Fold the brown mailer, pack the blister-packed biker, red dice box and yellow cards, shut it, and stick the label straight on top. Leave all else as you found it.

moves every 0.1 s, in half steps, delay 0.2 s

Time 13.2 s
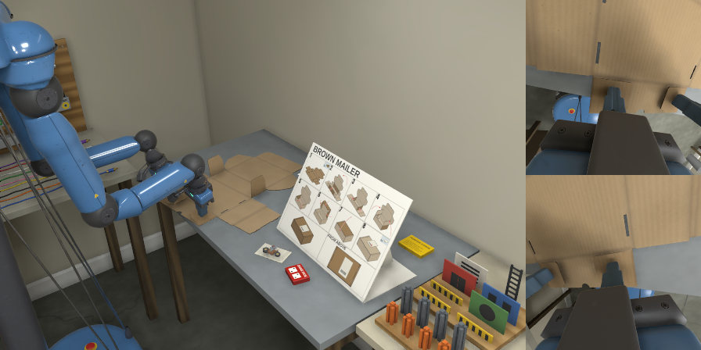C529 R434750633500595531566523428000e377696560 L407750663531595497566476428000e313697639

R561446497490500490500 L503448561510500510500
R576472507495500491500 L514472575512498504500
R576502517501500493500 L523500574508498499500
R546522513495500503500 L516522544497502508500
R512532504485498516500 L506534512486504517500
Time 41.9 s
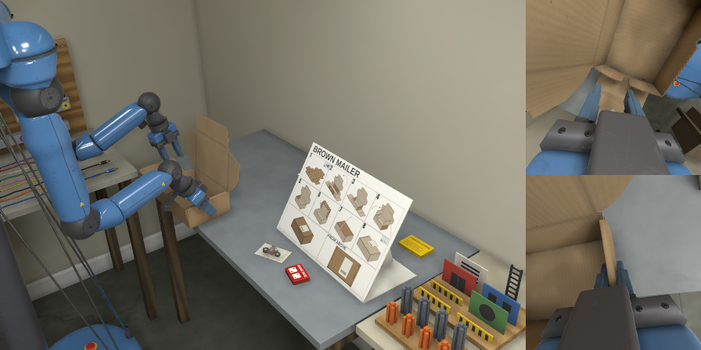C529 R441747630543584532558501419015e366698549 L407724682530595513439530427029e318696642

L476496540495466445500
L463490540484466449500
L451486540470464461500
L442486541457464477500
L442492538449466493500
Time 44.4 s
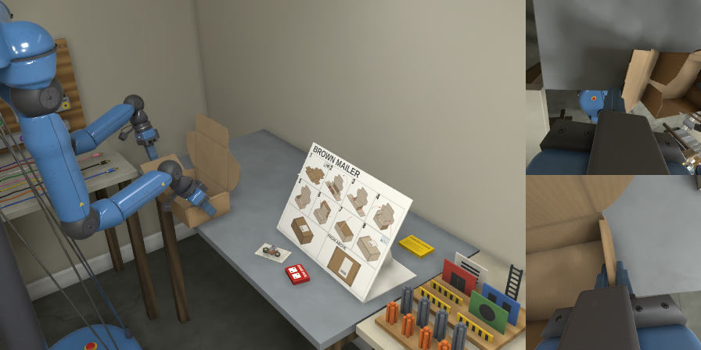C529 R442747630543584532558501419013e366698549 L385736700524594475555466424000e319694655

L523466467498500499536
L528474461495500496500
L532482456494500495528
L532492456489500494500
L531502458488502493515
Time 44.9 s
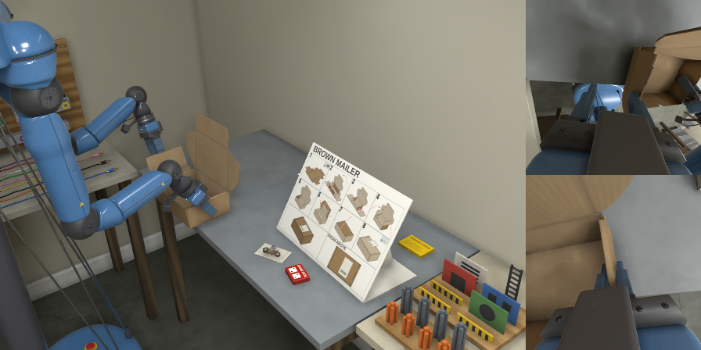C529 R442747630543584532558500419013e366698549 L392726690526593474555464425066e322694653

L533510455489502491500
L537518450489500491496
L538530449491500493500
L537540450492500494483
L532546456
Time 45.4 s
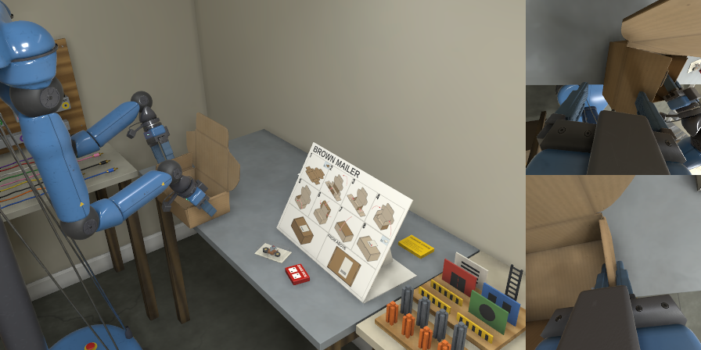C529 R442747630543584532559500419013e366698549 L402728678532588465552453428087e322694650

L522550469500500500487
L511552483508500506500
L501552498515500510493
L499536504521498509500
L500520503525496507492
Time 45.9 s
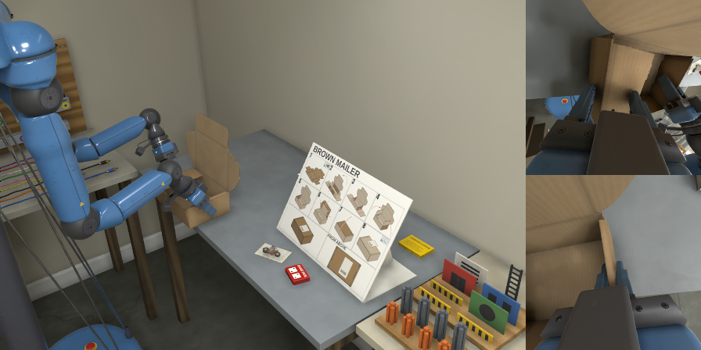C529 R442747630543584531558500419013e366698549 L408741670531589466552455428059e322695647

L501510508528496507500
L502508507528498507490
L501506508526498505500
L504504508526496503496
L504508508527496498500
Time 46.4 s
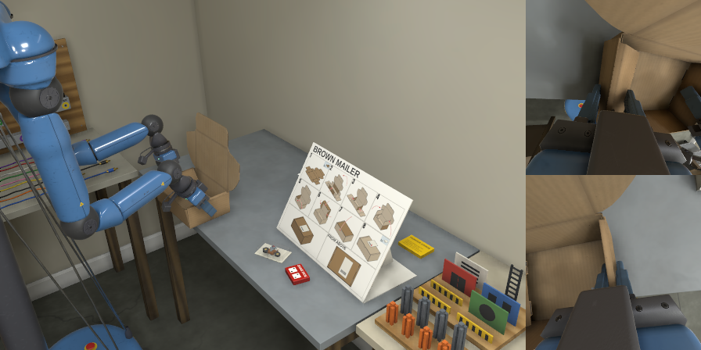C529 R442747630544584531558500419013e366698549 L407745671525596487556475421042e321695644

L505512507526496490496
L505516507527498485500
L505514507527498485500
L505510507522498485500
L508504506519500482497
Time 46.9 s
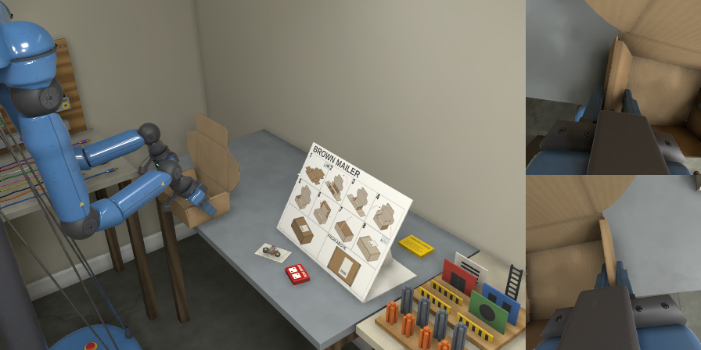C529 R442747630544584531558500419013e366698549 L408747672529595512558493419036e316697639

L509502505516500482500
L508500503515500484490
L503500505510498490490
L501500506504498495490
L498500509501500498490
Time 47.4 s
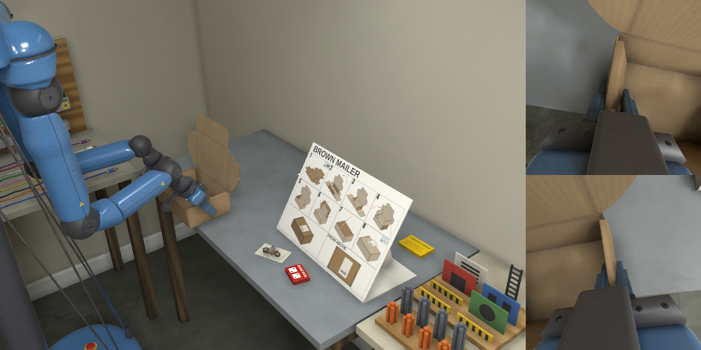C529 R442747630544584531558500419013e366698549 L409748674543585530558500419028e307698636

L497498510500500500490
L497498508500498500490
L499498504500498500490
hold
L500500503502500501490
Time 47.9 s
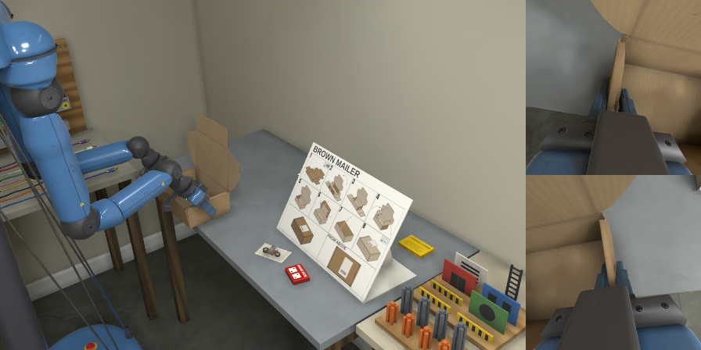C529 R442747630544584531558500419013e366698549 L408748676543585531559499419025e306698636

L499502502502500501490
L500502500502500501490
L500500500502500501491
L501500498502500501492
L503500500502500501492
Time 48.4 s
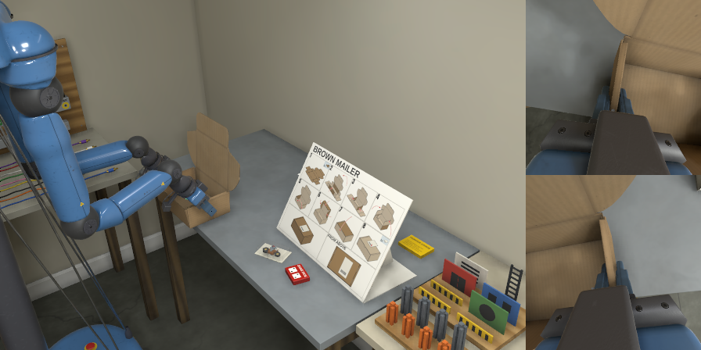C529 R442747630544584531558500419013e366698550 L408748676544585530558499419016e306698636

hold
hold
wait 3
R508484509499498502504 L511482506502500501504
R521468519 L523466516
R533466529500500500500 L537466527
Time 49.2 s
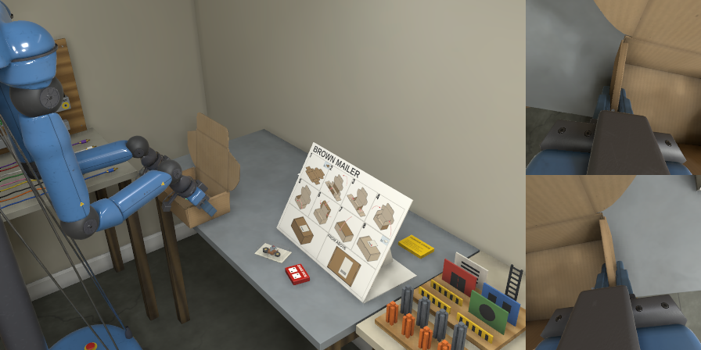C529 R442747630543585531558500419013e366698550 L408747676544585530558499419015e307698636

R537476534 L544476532500500500504
R526486525 L531486522
hold
L501496498
hold
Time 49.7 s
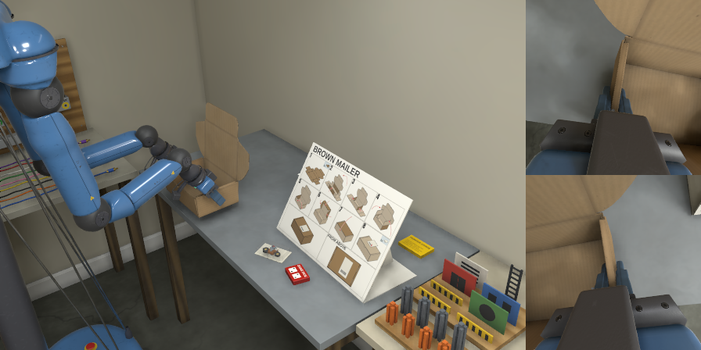C529 R450741636543585531558500418013e372697557 L416741683543585530558500419014e315697639

hold
hold
hold
B501501500
B505501501
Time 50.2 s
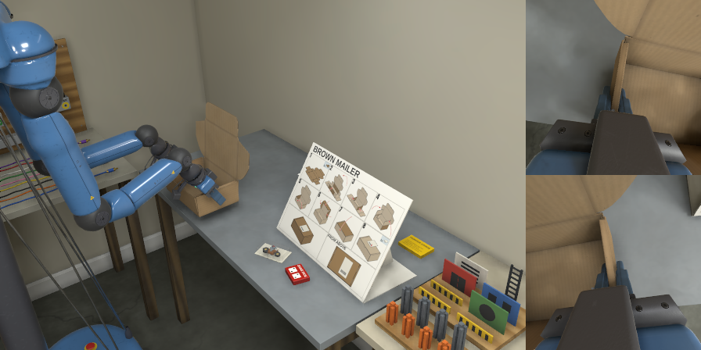C529 R449741636544585531558500418013e372697557 L416741683543585531558500419014e315697639

B511501502
B517500504
R502502504 B522501505
B526501506
B529501506
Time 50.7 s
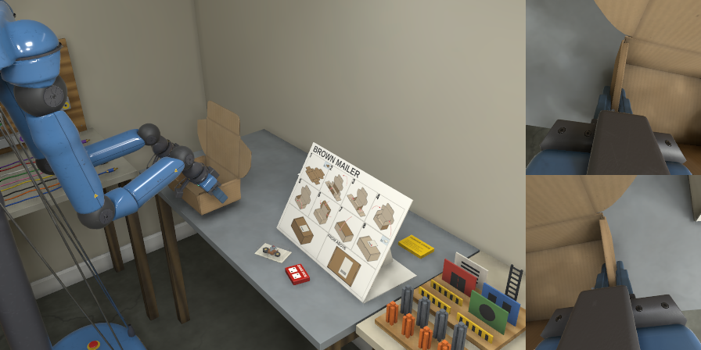C529 R453741640543584531559500419013e378697562 L419741687543585531559500419014e320697643

B532501507
B535502507
B536502508
B537502508
B537501508
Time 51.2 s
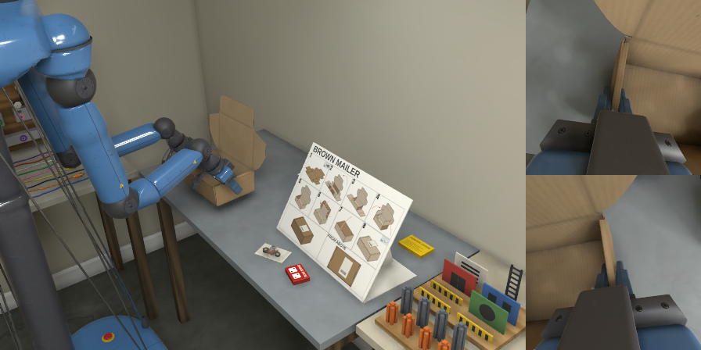C529 R465741655543585532561500420013e393697575 L430741700542585532561500421013e332697654

B536501507
B533501507
B531502507
B528502506
B524501505
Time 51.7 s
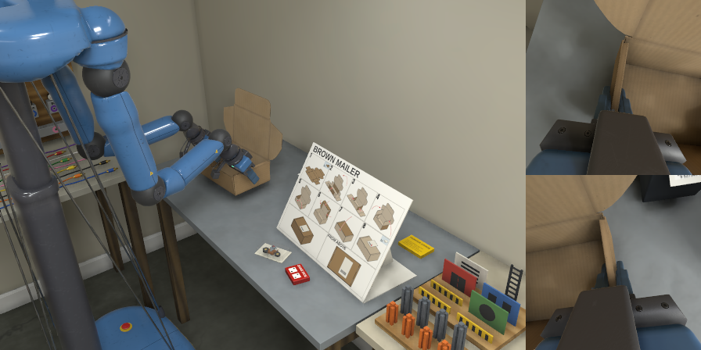C529 R478741670541585533563500422013e406697586 L442741714541585533563500422013e343697664

B518500504
B513500503
B508501502
hold
hold
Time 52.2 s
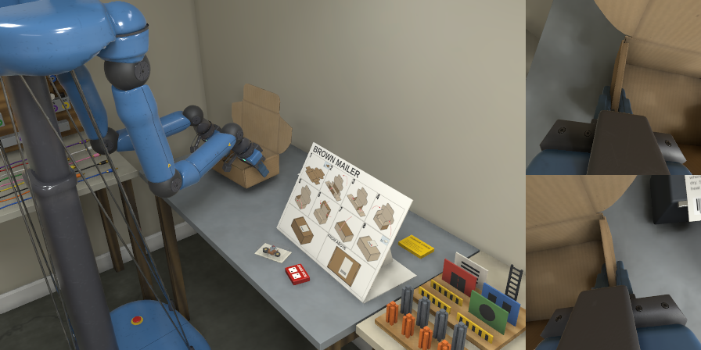C529 R486741680541585534564500423013e415697595 L449741724541585534564499423013e351697672

hold
hold
hold
R499504502 L504502498
R499524502 L504522498
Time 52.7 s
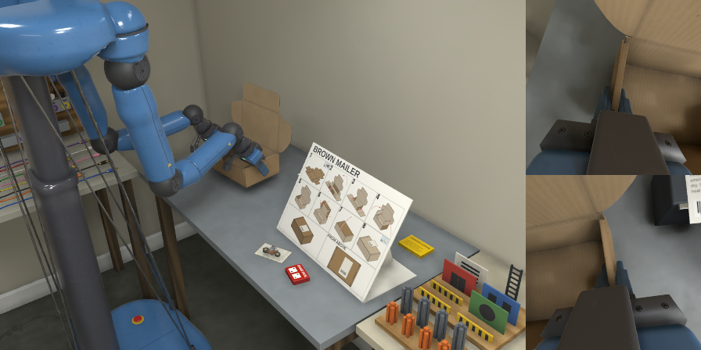C529 R486741681541585534564500423013e416697596 L449741724541585534564500424013e352697673

R496542502 L501542498
R496542502 L501542498
R497534500 L501534498
R496534499 L502530497
R496544499498500503510 L502540497499500502510
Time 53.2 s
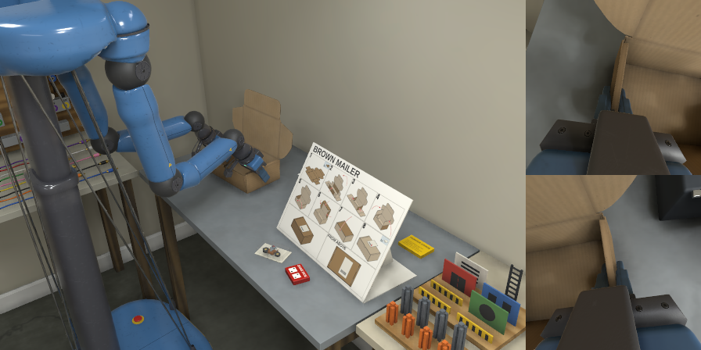C529 R486748681541584534564500423014e416697596 L449748724541585534565500424014e352697673

R497538500499498504504 L502536497499500502504
R497534500500498503508 L502532497499500502508
R499538502 L504534498
R499540502 L503534500
R500538500500500500500 L504534501
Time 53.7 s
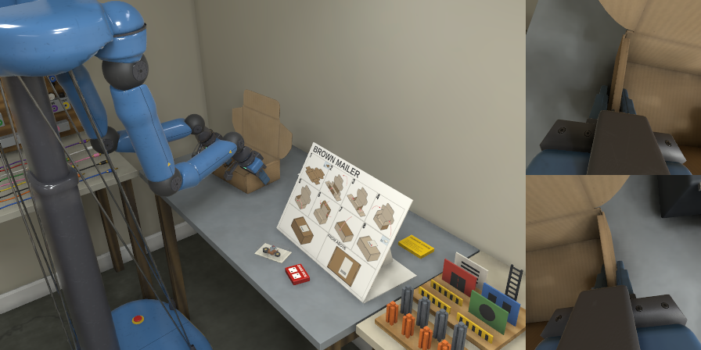C529 R486750681541585534564500423019e416696597 L449750724540585533564500423018e353696673

R502536501
hold
hold
hold
hold
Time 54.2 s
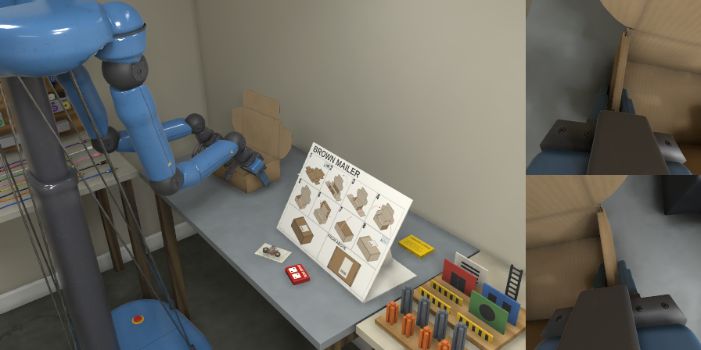C529 R486750681538586534565501424022e417696597 L449751724540586532564499423022e353696674

hold
hold
hold
hold
hold
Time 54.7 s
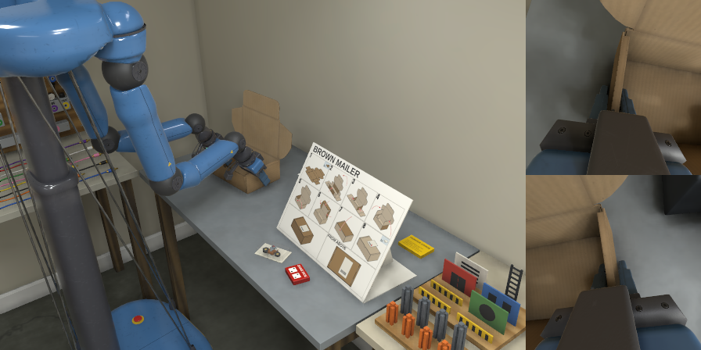C529 R485750681538586534565501424022e417696597 L449751724540586532563499423022e353696674

hold
R504508501502502494508 L503506502505496497508
R503478500 L503476502
R498436499 L500436500
R492402491504502495540 L491402493
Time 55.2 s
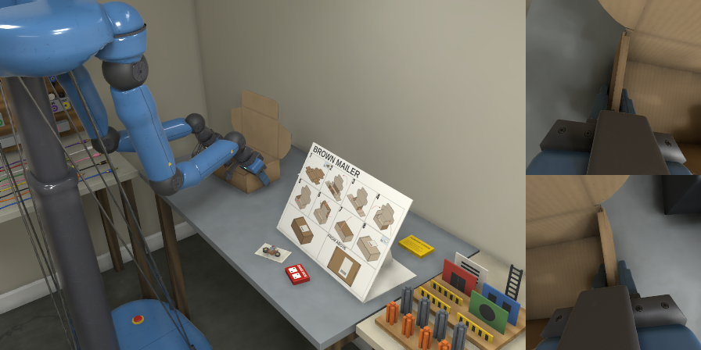C529 R486750680538586533565501424022e416697596 L449750724540586531564499423022e352697673

R490400471501504498540 L479398488
R494416452500508503540 L472416490
R504450427501518511500 L472454488
R510484403501528518500 L472486483
R512502392501534521500 L475502477
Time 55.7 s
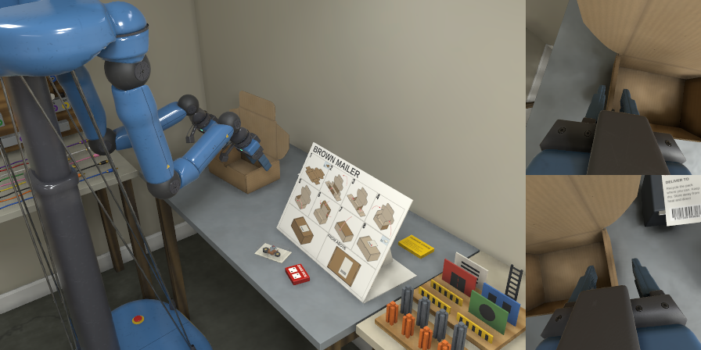C529 R484728675540585533562501422073e414697593 L445728722541585534565499424030e350697672

R508508389501538521500 L474506475
R507510388499540520500 L474506475
R507510388498540519500 L476506476
R507508388498542519500 L478506480
R508508389498544519500 L479504481
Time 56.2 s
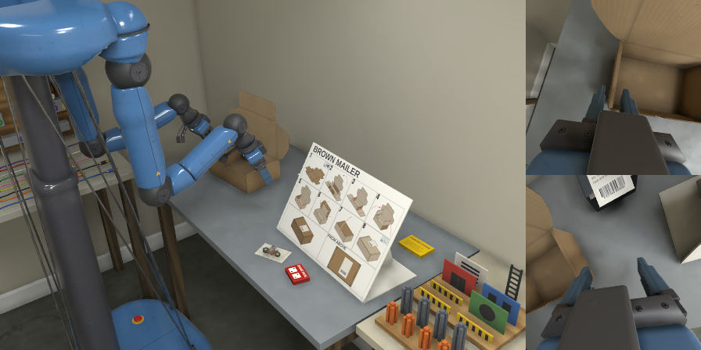C529 R487727643532592521530512405084e408698584 L437727715541585534565500424030e340698668

R510508388496546518500 L479502481
R508506387494546518500 L478502480
R507504388493546515500 L478504480
R508504389493544512500 L476504481
R507506388493542512500 L476506481
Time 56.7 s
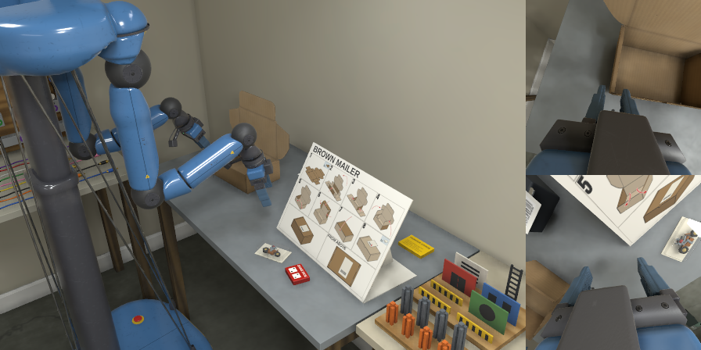C529 R489728616523597509491511401084e405698583 L432728710541585534565500424030e334698666

R508510389491540511500 L478508480
R509522395493538509500 L478510480
R508532407492534507500 L481510482
R505524443495522503500 L487506490
hold
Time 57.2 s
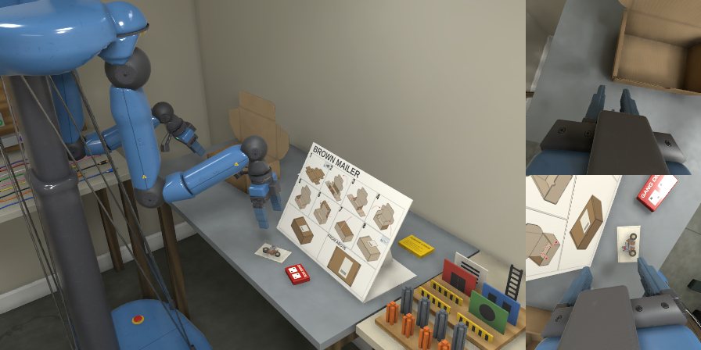C529 R492732584513599495450502413084e408698584 L425730704541585534565500424030e325697664

R500502497
hold
hold
hold
R500500497 L501500498
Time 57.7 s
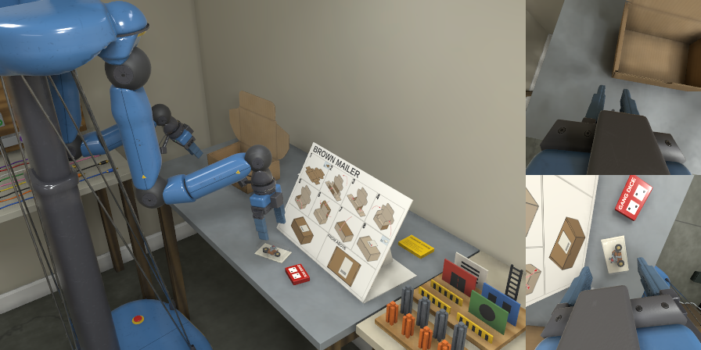C529 R492734579512599493445500416084e408698584 L424730704541585534565500424030e324696663

R500500497 L500500497
R500500497
hold
hold
R498532499499500502500
R498562496
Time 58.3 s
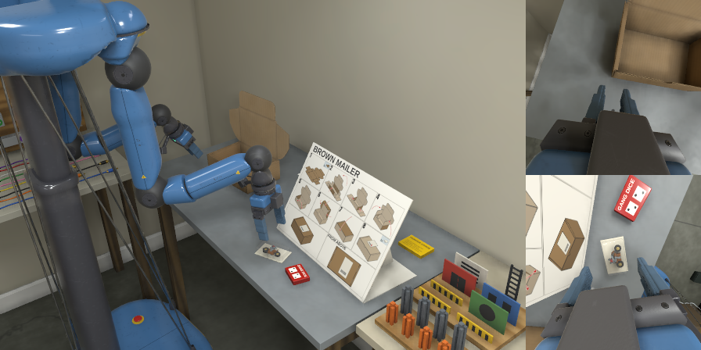C529 R492734578512599492445500416084e408698584 L424730703541585534565500424030e324696663

R498572496500502500500
R498568499
R500552500
R500532500
R500514500
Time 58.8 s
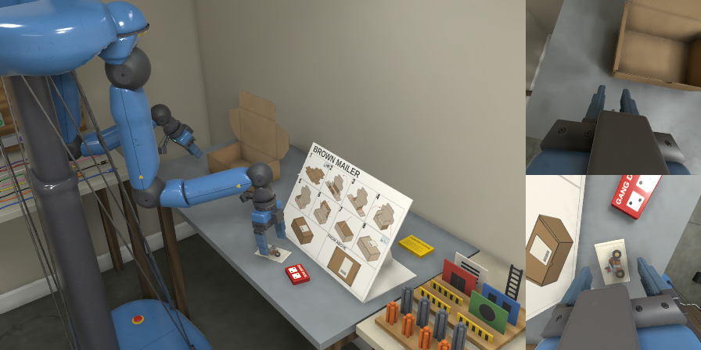C529 R492750578511599492444500417084e405698584 L424730703541585534565500424030e324696663

hold
hold
R500500500500500500496
hold
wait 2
R500500500500500500496
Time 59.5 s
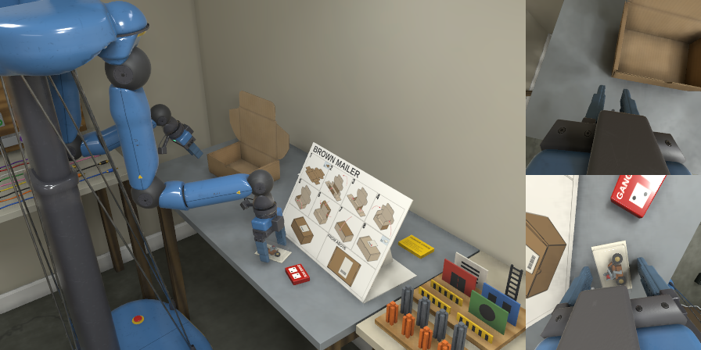C529 R492753578511599492444500417080e405698584 L424730703541585534565500424030e324696663

hold
R500498500500500500496
hold
R500500500500500500496
hold
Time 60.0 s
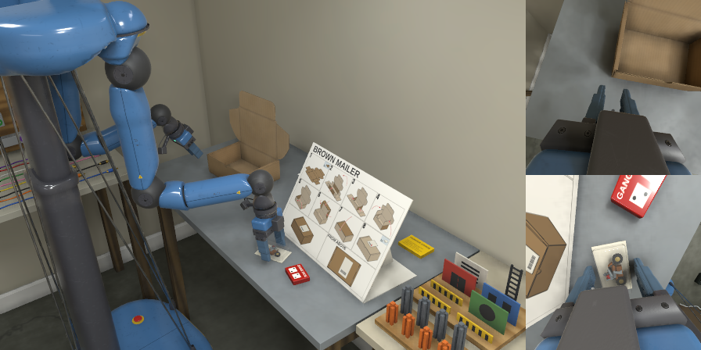C529 R492753578511599492444500417072e405698584 L424730703541585534565500424030e324696663

R500500500500500500496
hold
R500500500500500500496
hold
R500498500500500500496
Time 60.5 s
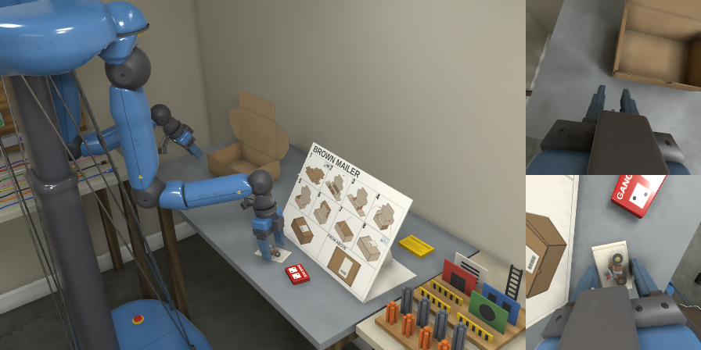C529 R492753578511599492444500417060e405698584 L424730703541585534565500424030e324696663

hold
R500500500500500500496
hold
R500500500500500500496
hold
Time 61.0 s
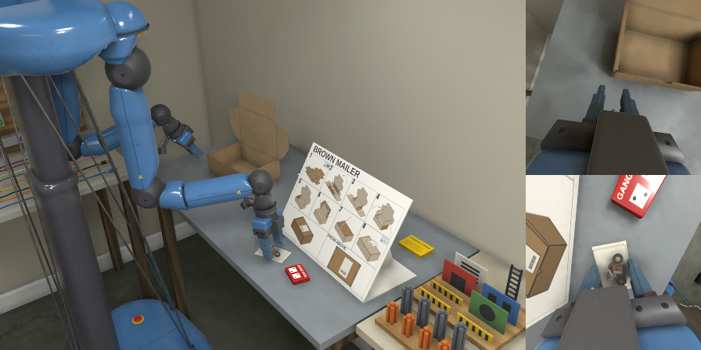C529 R492753578511599492444500417051e405698584 L424730703541585534565500424030e324696663

R500500500500500500496
hold
R498500499500500500506
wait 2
R500456500
R499414507500498500500
R497410533502490501500
R493428561500480503500
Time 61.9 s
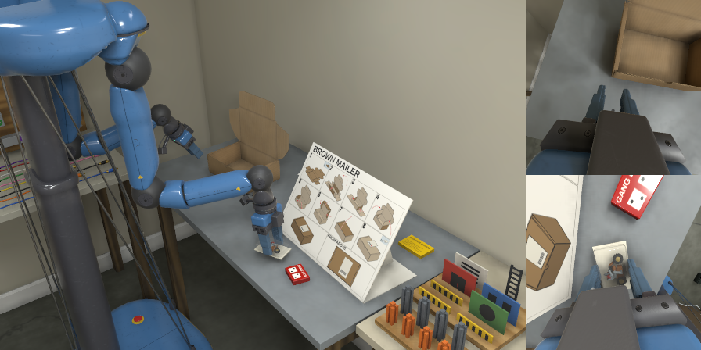C529 R492744578512599492445500417051e406698584 L424730703541585534565500424030e324696663

R491452582500472503500
R490474597500468503500
R489486604500466503500
R487488607502466501500
R487488607503464502500
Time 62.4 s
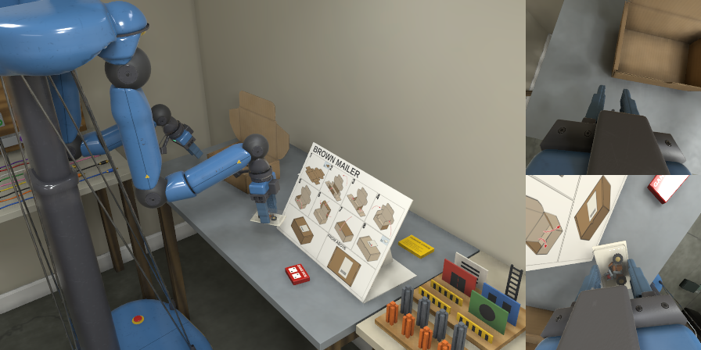C529 R489732601511599494468498405051e409698584 L424730703541585534565500424030e324696663

R487488604503464502500
R487490604502462501500
R485488606502462501500
R485488606502462501500
R484488604503462500500
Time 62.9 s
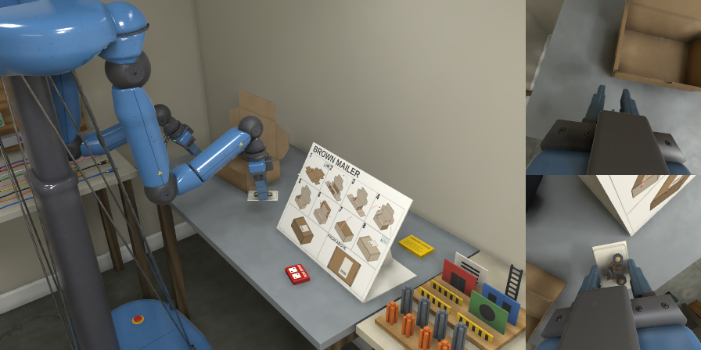C529 R485729629511599499502499400051e415697589 L424730703541585534565500424030e324696663

R484488604503462500500
R484490604503464500500
R484492604503466500500
R484492604501468498500
R482496603501468498500
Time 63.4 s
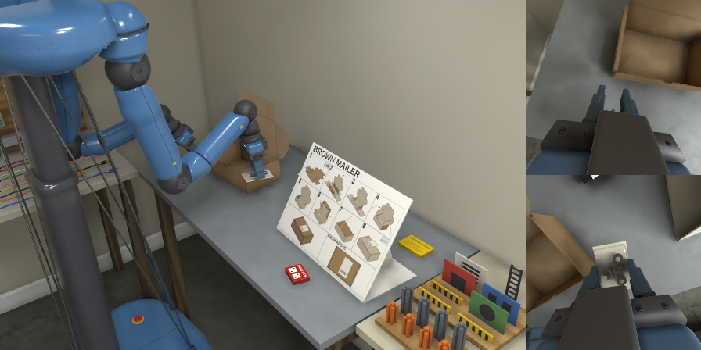C529 R481726655511599504533500406051e421695598 L424730703541585534565500424030e324696663

R482500603503470500500
R481504602503470500500
R483516596501470498500
R488548567501480498500
R494578533501490498500
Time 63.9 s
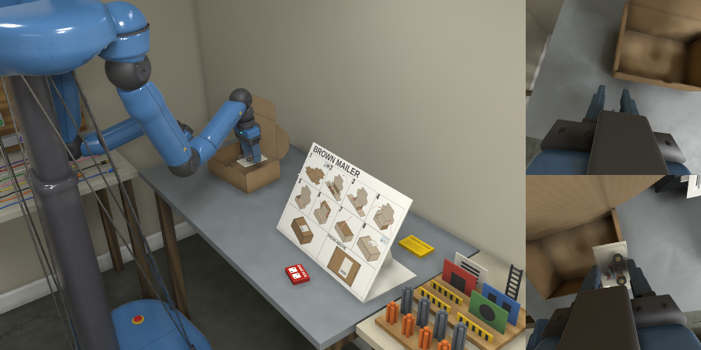C529 R476728686510599507561499421051e428689616 L424730703541585534565500424030e324696663

R497596510
R500596500
R501572496
R501540496503502500514
R500518497
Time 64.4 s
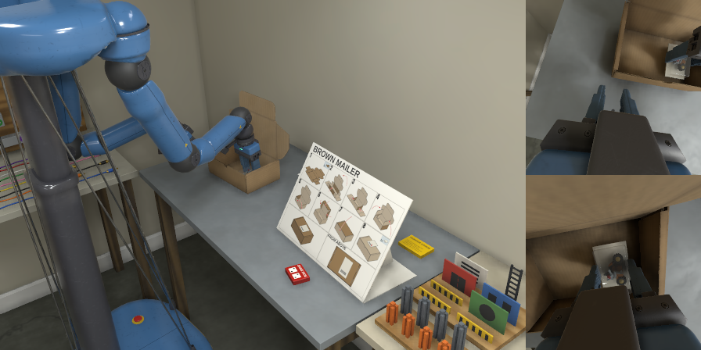C529 R475750691510599508565499424051e427689617 L424730703541585534565500424030e324696663

R500504497500500500500
hold
hold
hold
R500500500
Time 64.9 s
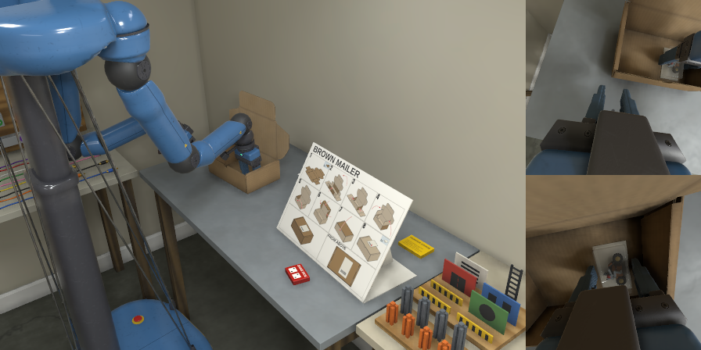C529 R475752690510599509565500424065e427689617 L424730703541585534565500424030e324696663

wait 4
R500454500
R501408498500500500511
R503396490500502500500
R504408472500504500500
R510442439499516502500
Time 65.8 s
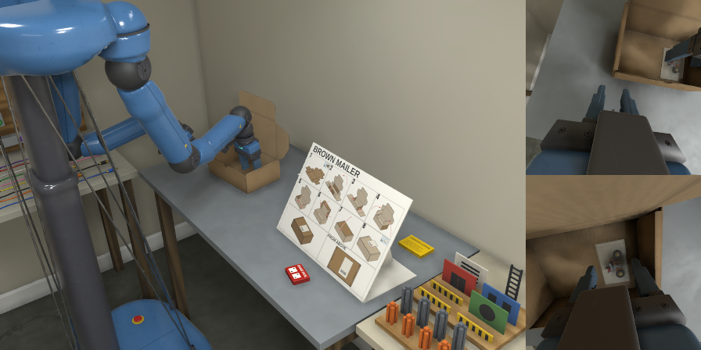C529 R475739690511599509565500424065e427689617 L424730703541585534565500424030e324696663

R518474407499528504500
R522492392499532504500
R523498391498530503500
R523502391498530503500
R526502390499532502500
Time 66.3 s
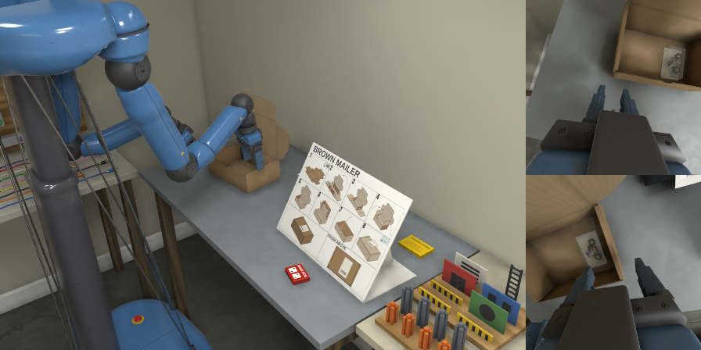C529 R479729669510599507548501412076e424694604 L424730703541585534565500424030e324696663

R527502391499532502500
R529502393498530503500
R530502394498532503500
R532502395499532502500
R535502395497534500500
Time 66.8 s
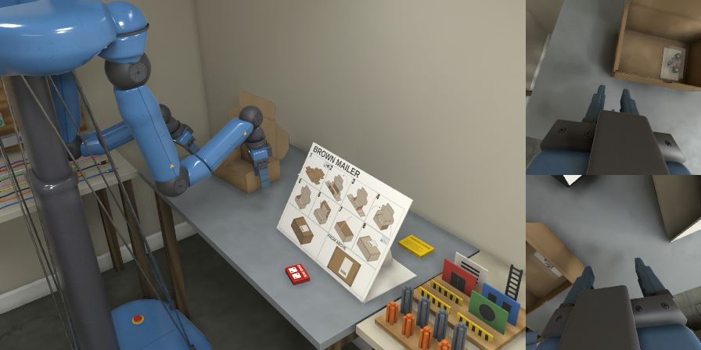C529 R486729639509600503521501402076e420696592 L424730703541585534565500424030e324696663

R536502393497536500500
R539500396497536500500
R541500397497538500500
R541502397497540500500
R542502395497542500500
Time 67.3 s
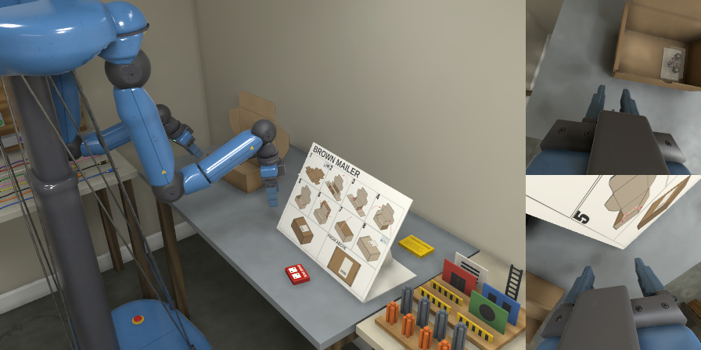C529 R495729613508600500491501400076e419697588 L424730703541585534565500424030e324696663

R543500397497544500500
R542498395497548500500
R538498395497552498500
R533500394495554496500
R523502393495558496500
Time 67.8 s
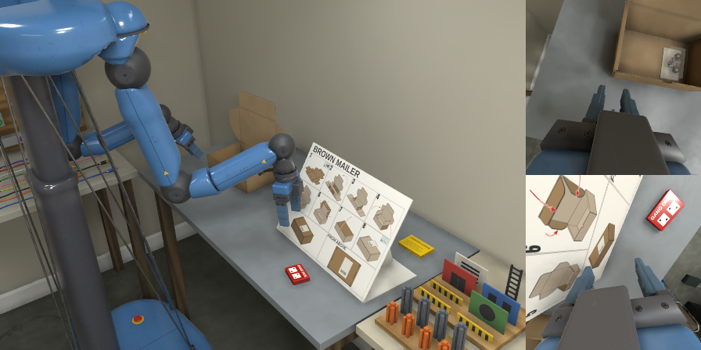C529 R508730582506600495447499415076e429695583 L424730703541585534565500424030e324696663

R512504397495564496500
R501518412495562496500
R495530429495554496500
R494522459495532496500
hold
